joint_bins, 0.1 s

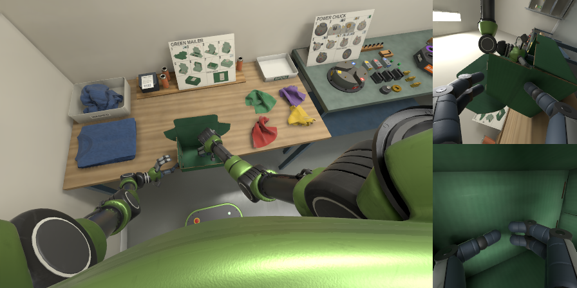R joints -23 12 58 -16 -78 -58, 479 -29 807, 5 39 -92, 6 92 39, 11, tips 0 -14 128, 12 14 130, -12 14 130. L joints 27 15 27 61 -83 -125, 437 150 902, 33 -91 25, -15 -31 -94, 67, tips 0 42 144, 12 -42 145, -12 -43 145. Torso joints 803. Base. Camera 87 -10 1787, 41 -9 -91, -21 -98 0

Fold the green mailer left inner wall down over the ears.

128 128 128 128 128 128 69 128 128 128 128 128 128 128 128 128 122 140 113 117 133 124 147 128 129 128 128 128 128 128 128 128 128 128 128 128
